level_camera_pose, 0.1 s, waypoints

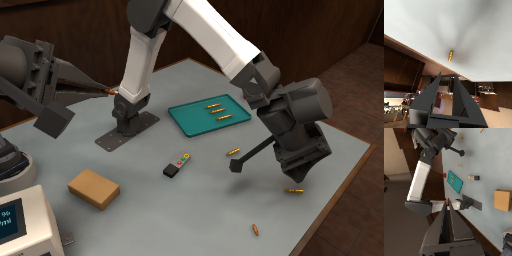R -115 205 334, 54 51 67, -24 86 -46, 6. L 255 463 435, 67 74 -4, 6 -1 100, 30. Camera 527, 3 62 78, 100 -5 0
R471551334554551567476586454006 L564616359567574496506499600030

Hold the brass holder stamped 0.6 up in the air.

R471551334555550567477586454002 L567623359566575499503499600030
